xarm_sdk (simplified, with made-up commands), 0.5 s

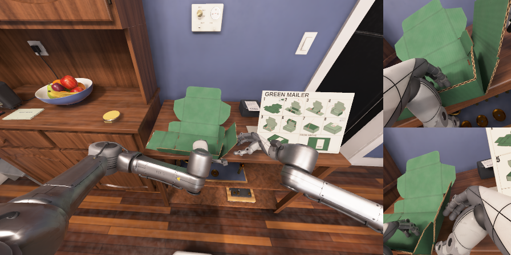R 576 -167 895, 12 78 -61, 99 -15 0, 53, tips 13 16 134, 25 85 135, 7 85 135, -11 86 131. L 578 -27 809, 23 -11 -97, -97 -13 -22, 68, tips 12 -12 134, 25 -90 136, 8 -102 137, -11 -90 131. Base. Camera 163 5 1365, 74 5 -66, 7 -100 0
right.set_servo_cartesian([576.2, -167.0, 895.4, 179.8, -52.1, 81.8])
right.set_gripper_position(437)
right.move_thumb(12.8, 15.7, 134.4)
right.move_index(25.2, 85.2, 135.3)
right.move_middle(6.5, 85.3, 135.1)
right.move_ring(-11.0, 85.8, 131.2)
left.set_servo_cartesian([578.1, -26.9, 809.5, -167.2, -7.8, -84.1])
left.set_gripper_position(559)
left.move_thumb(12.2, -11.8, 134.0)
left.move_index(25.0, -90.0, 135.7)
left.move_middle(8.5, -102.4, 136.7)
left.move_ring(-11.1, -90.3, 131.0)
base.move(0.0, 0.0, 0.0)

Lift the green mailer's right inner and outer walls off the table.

right.set_servo_cartesian([575.1, -166.1, 895.0, 179.9, -52.1, 81.7])
right.set_gripper_position(436)
right.move_thumb(12.5, 15.9, 134.4)
right.move_index(24.9, 85.3, 135.3)
right.move_ring(-11.0, 86.0, 131.3)
left.set_servo_cartesian([575.1, -28.6, 798.9, -169.8, -7.9, -84.5])
left.set_gripper_position(394)
left.move_thumb(12.6, -12.0, 134.0)
left.move_index(25.0, -89.8, 135.6)
left.move_middle(6.8, -70.3, 131.5)
left.move_ring(-11.2, -89.7, 131.0)
base.move(-0.2, 0.1, 0.0)
